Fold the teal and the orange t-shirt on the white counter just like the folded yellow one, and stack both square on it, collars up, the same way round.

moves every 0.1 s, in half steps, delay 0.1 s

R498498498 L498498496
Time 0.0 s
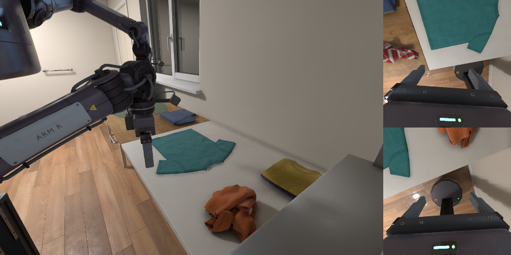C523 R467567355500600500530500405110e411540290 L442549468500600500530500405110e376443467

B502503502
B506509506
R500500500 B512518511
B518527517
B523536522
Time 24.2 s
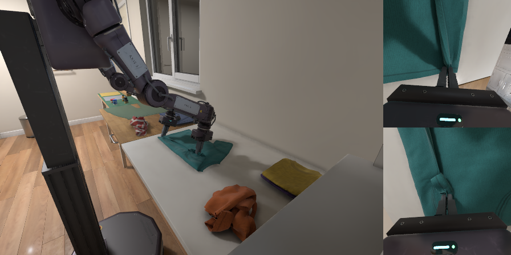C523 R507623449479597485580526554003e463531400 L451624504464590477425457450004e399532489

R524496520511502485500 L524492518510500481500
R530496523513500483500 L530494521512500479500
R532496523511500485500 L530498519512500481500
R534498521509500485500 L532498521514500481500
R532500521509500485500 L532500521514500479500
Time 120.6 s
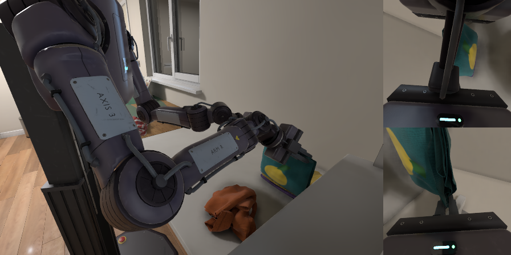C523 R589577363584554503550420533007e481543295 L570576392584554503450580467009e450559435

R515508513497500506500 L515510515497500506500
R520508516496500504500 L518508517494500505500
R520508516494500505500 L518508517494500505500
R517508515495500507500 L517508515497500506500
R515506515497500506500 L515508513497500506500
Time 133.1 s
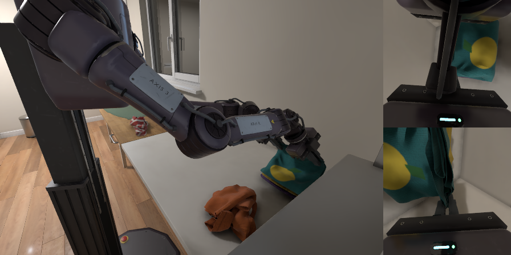C523 R614591379569572494566440545007e502537329 L594591408569572494434560456009e467552433

hold
hold
hold
hold
hold
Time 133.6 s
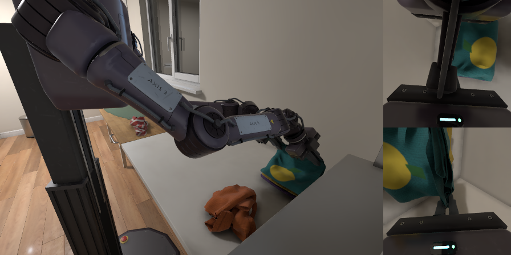C523 R614591379569572494566440545007e502537330 L594591408569572494434560456009e467552433

hold
hold
hold
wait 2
Le509496509
Le512494521
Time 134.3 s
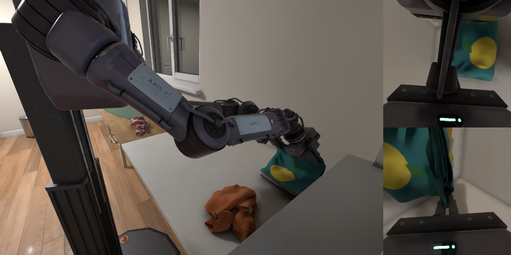C523 R613591379569572494566440545007e502537330 L594591408569572494434560456009e467552433

Le512494523
hold
hold
hold
hold
B504502500
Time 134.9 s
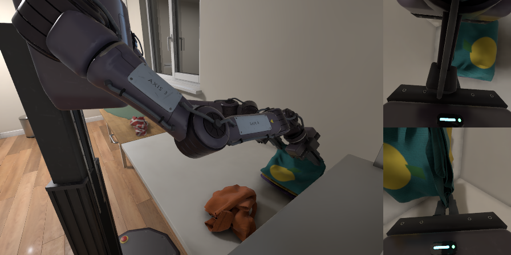C523 R613591379569572494566440545007e502537330 L594591408569572494434560456009e468551437

B512506500
B518509500
B517508500
B509504500
hold
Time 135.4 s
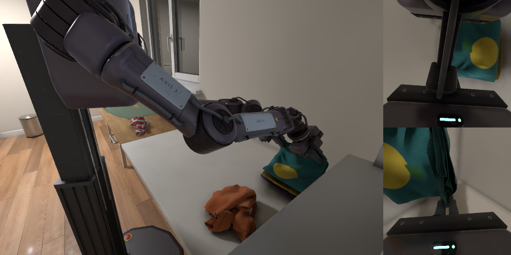C523 R620591383569572494566440545007e508537334 L600592412569572494434560456009e474551440

hold
hold
hold
hold
hold
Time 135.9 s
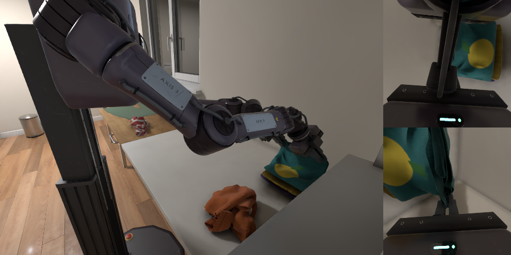C523 R618591382570571494566440544007e508537333 L599591411570571494434561456009e474552441

hold
hold
hold
hold
hold
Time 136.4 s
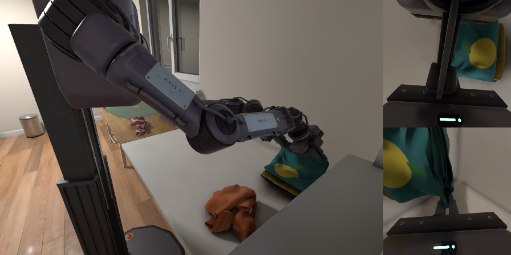C523 R619591383569572494566440545007e508537334 L600591412569572494434560456009e474552441

R498506502e505504510 L500506502e508502497
R498520502e503518508 L498522500e508518497
R496536500e503532508 L496536500e506532497
R498540500e503536508 L496540500e506536497
R498538500e503536508 L498538500e506536499
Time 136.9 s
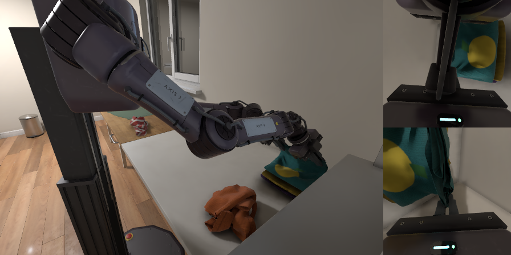C523 R619596383569572494566440545007e508542334 L600596412569572494434560456009e474556441

R498526500e505532506 L498528500e508532499
R496510500
hold
hold
R496500498
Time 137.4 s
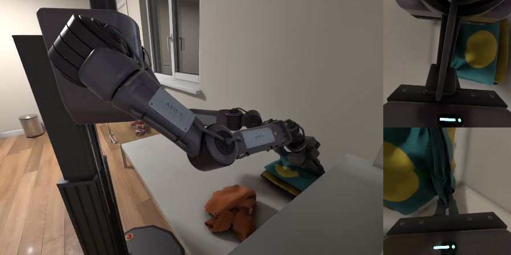C523 R620602383570572494566440545007e508549334 L600602412569572494434560456009e474563441

hold
hold
B502501500
B509504500
L498500502 B517508500
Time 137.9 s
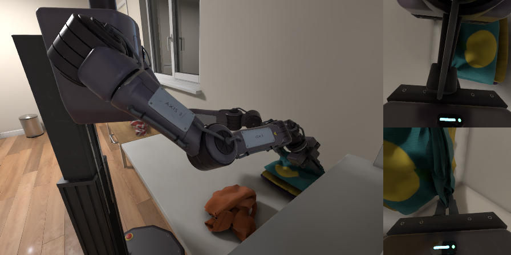C523 R620602383569572494566440545007e508548334 L600602412569572494434561456009e474563441

B521510500
B518508500
hold
hold
hold
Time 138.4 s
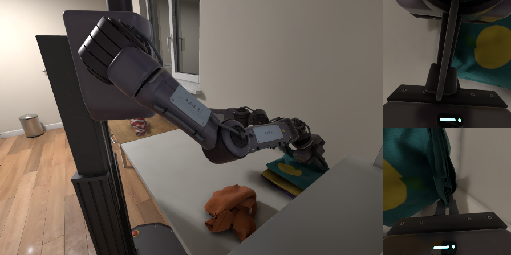C523 R629603389569572493567440545007e516548339 L609604418569572493433560456009e482563446

hold
hold
hold
hold
hold
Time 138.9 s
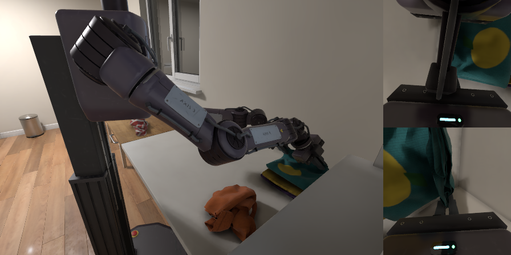C523 R627602388569572493566440545007e516548339 L607603417569572494434560456009e481563446

hold
hold
hold
hold
hold
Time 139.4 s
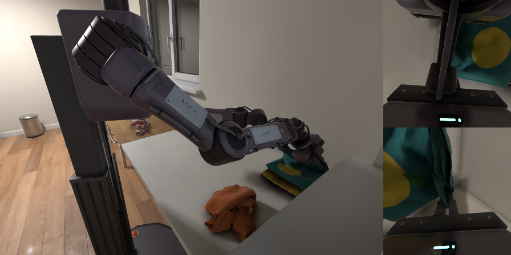C523 R627602388569572493566440545007e516548339 L607602417569572494434561456009e481563446

hold
R496496500
hold
hold
hold
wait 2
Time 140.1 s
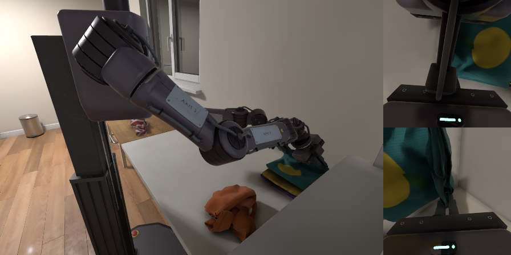C523 R627602388569572493566440545007e516548339 L607603417569572494434560456009e481563446

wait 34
R492500497498500502500 L492500497498500502500
R487500493497500506500 L488500495495500507500
R485500489495500509500 L485500493495500509500
R485502491495500507500 L485502491495500509500
R485504491495500507500 L485502491495500507500
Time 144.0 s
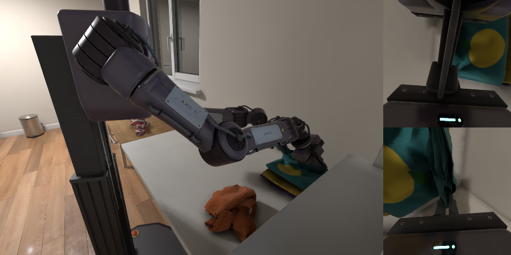C523 R625603386566574492569444546007e515549338 L605603415566575492431556454009e481563445

R485502491495500509500 L485502493495500507500
R485500491495500509500 L485502493495500509500
R483502493495500509500 L485502493495500509500
R483504491493502509500 L485502493495500509500
R485502493495500507500 L487502493495500509500
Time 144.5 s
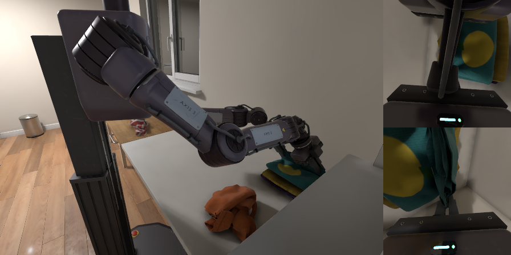C523 R621604384561579488573451548007e515549338 L602604413561579488427549452009e480563443

R491500495496500504500 L491500495
hold
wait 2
R496496500
hold
hold
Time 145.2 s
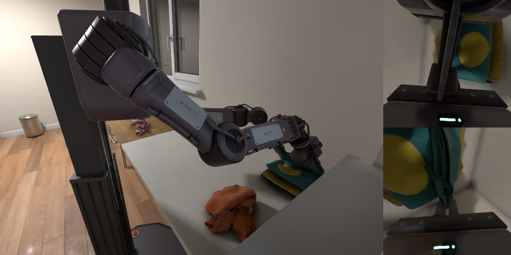C523 R620604383558580486574454549007e515549338 L601604412558580487426546451009e480563441

hold
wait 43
R496486498502500498500 L496484500500500496500
R494472499504500496500 L494470501501500494500
R492466499505500493500 L492466499503500494500
R492466497505500491500 L492468497505502493500
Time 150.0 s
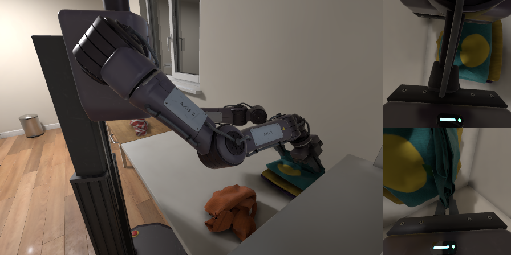C523 R620602383560579487573453549007e514550336 L600601412560579487427548451009e479564442

R491468495503500494500 L492468497505502493500
R491468495503500494500 L492470499503500494500
R490468495503500494500 L490470497503500494500
R488470495503500494500 L488470495503500494500
R485472493503500494500 L485470493503500494500
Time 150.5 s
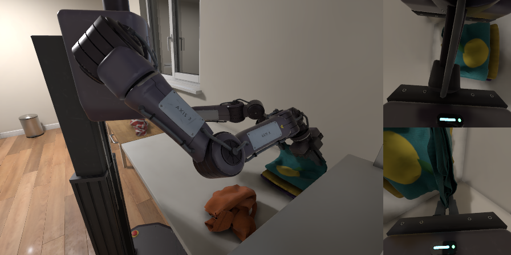C523 R618593382565575490570446546007e512552330 L599593411565575490430554454009e477565445

R485472491504500496500 L483472493503500494500
R485472489504500496500 L483472491503500494500
R485472491503500494500 L483474491505500493500
R483472491503500494500 L483474489505500493500
R481472492503500494500 L483472489503500494500
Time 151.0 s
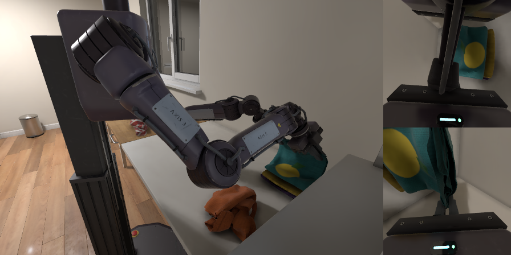C523 R614586379569572493567440544007e508554324 L595586409569572493433560456009e476566449

R483472489503500494500 L483472491503500494500
R483474489504500496500 L483472491504500496500
R483474489504500496500 L481474492504500496500
R481476492504500496500 L481474492502500496500
R483474489502500496500 L483474491502500496500
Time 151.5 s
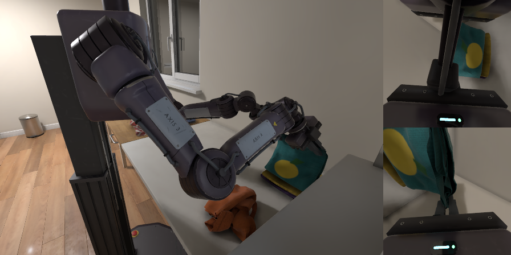C523 R610579376572569496564436542007e504555318 L590579406573568495436565458009e476566454

R483474489502500496500 L483474489502500496500
R481474490502500496500 L481476490504500496500
R481476490502500496500 L479476490504500496500
R481476490504500496500 L481474490
R481476490 L481478492502500498500
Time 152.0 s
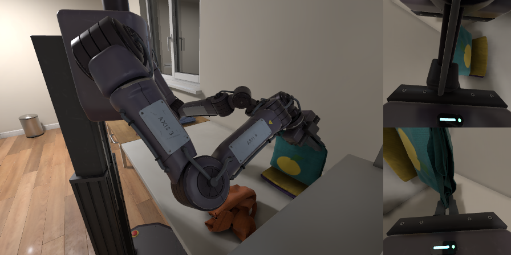C523 R605572373575566497561432541007e501557314 L586572403575566497439568460009e478564458

R487486493 L488486495502500498500
hold
R498498502500500498500
hold
L496498500
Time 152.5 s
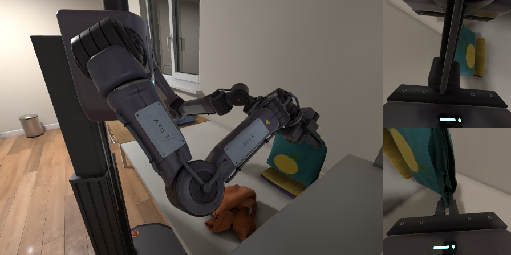C523 R603570372576565498560431540007e498558313 L584570402576565497440569460009e480563460

hold
hold
R496498502
hold
hold
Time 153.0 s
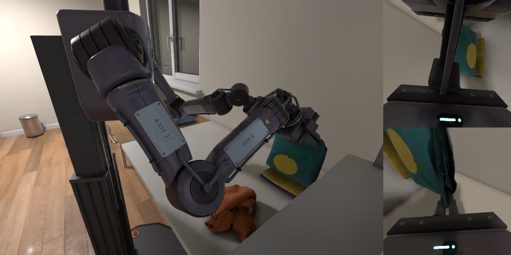C523 R603569372576565498560431540007e498557312 L584570402576565497440569460009e480563460

hold
hold
B494497500
B483492500
R494494499 B474488500
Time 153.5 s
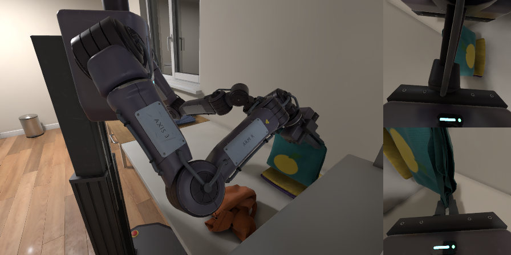C523 R603570372576565498560431540007e498557312 L583570401576565497439569460009e479563460

B475489500
B486494500
hold
hold
hold
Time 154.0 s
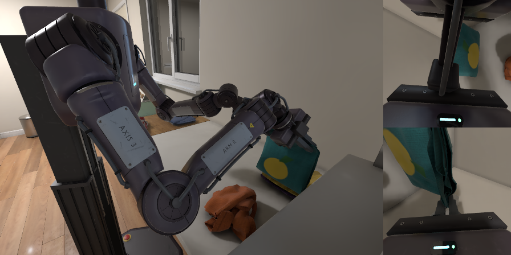C523 R592568365577564498559430540007e489557307 L573568394577564498440570461009e470563454

hold
hold
hold
hold
hold
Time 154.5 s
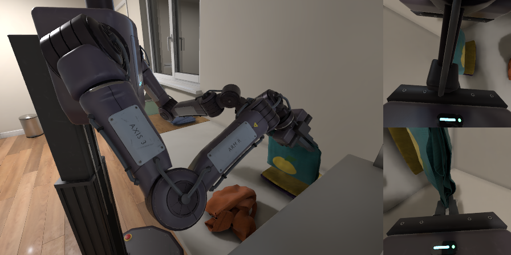C523 R594569366576565498560431540007e490557307 L574569396576565497440569460009e471563455

hold
R498498502
hold
R492498497 L492498497
R487504493502500498500 L487502493502500496500
